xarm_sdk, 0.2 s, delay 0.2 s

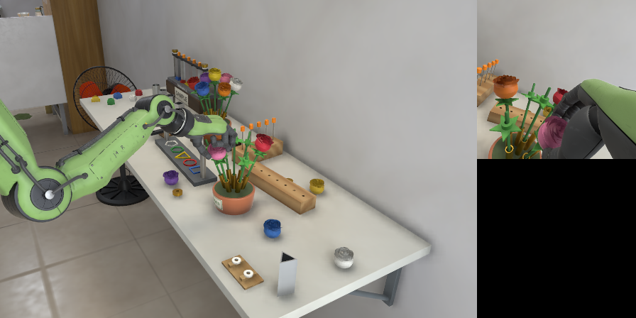R 596 -308 1041, 38 2 -93, 84 -43 33, 35, tips 15 22 124, 24 72 125, 6 72 125, -10 43 56. Base. Camera -121 -930 1492, 71 55 -45, 62 -79 2
arm.set_servo_cartesian([595.7, -307.9, 1041.0, 160.1, -10.3, 66.4])
arm.set_gripper_position(307)
arm.move_thumb(15.2, 22.3, 123.6)
arm.move_index(23.7, 72.1, 124.9)
arm.move_middle(6.4, 71.7, 124.6)
arm.move_ring(-10.0, 42.7, 55.7)
base.move(0.0, 0.0, 0.0)

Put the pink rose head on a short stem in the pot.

arm.set_servo_cartesian([594.4, -307.8, 1038.5, 160.5, -10.2, 66.4])
arm.set_gripper_position(176)
arm.move_thumb(17.3, 41.2, 118.7)
arm.move_index(21.7, 61.1, 122.9)
arm.move_middle(6.4, 61.7, 121.6)
arm.move_ring(-9.9, 42.3, 55.9)
base.move(-0.1, 0.0, 0.0)
